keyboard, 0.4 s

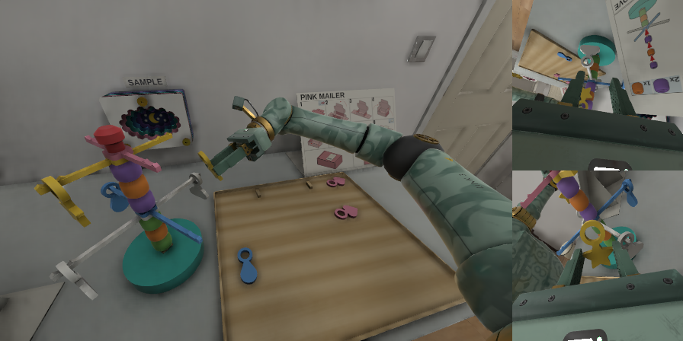R -88 215 329, -72 33 -61, -51 34 79, 46. L -351 164 66, 43 77 47, -73 0 68, 40. Base. Head -27 34. Camera 399, 0 57 82, 100 0 0

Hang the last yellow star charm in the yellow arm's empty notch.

R> a20 r23 w9 k1 q11 j13 x10
